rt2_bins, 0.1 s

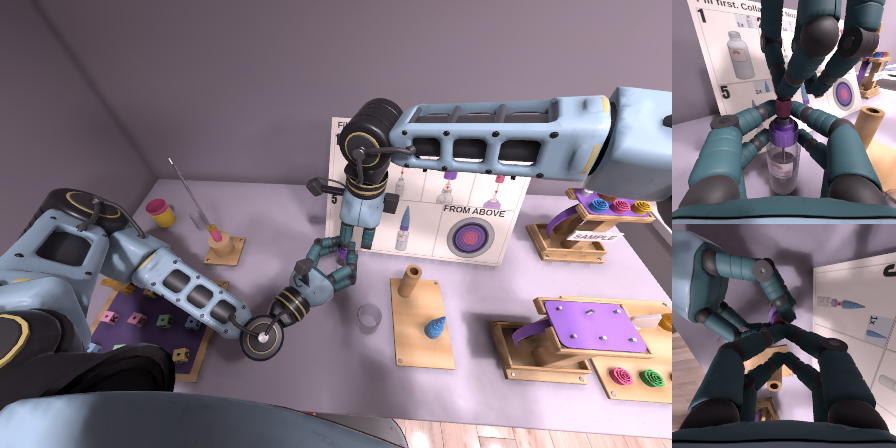R 411 67 150, 0 2 -100, 100 6 0, 0, tips 19 -4 128, 19 4 130, -19 5 131, -19 -5 131. L 405 88 109, 92 -38 -2, -38 -92 0, 5, tips 18 10 129, 19 -11 130, -19 -20 130, -19 20 130. Base. Head 17 52. Camera 122 22 559, 59 18 -79, 29 -96 0

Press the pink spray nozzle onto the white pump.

0 128 128 130 128 128 128 255 128 128 128 128 128 128 128 128 128 128 128 128 128 128 128 128 128 128 255 128 128 128 128 128 128 128 128 128 128 128 128 128 128 128 128 128
